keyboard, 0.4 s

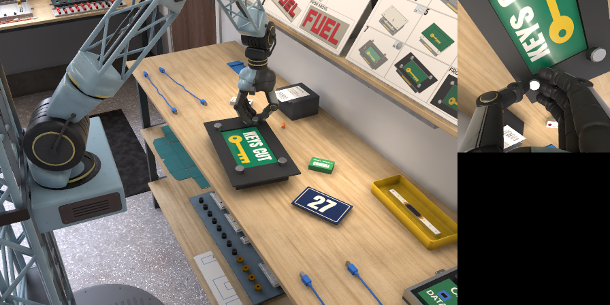R 76 788 1333, 0 100 0, -96 -1 26, 19, tips 0 -20 174, 30 18 177, 0 22 178, -30 17 177. Camera 869, -1 57 82, 100 2 0

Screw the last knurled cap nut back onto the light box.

> a1 f1 s1 e42 x14 thumb 0 1 0
